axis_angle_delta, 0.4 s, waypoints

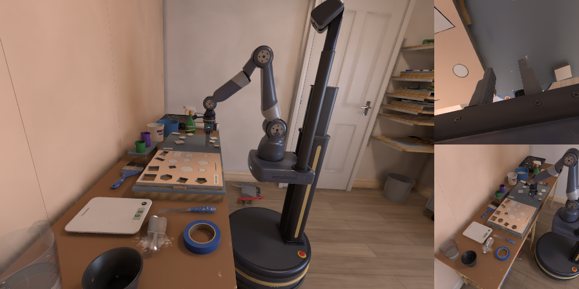R 421 -8 111, 1 1 -100, 1 -100 0, 37. Base. Camera 414 1051 484, -4 -94 -34, -100 2 7

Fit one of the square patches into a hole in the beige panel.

position: -5.9 -9.5 -1.3; rotation: -0.03 0.07 1.00 6.6
base: 0.0 0.0 0.0
